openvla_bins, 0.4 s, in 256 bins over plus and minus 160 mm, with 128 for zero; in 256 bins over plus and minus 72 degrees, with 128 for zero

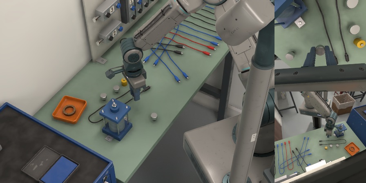R -8 12 1722, 5 68 74, -42 -65 63, 23. Base. Camera 1336, -5 -67 -74

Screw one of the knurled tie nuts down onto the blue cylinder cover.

106 113 80 123 70 66 0 128 128 128
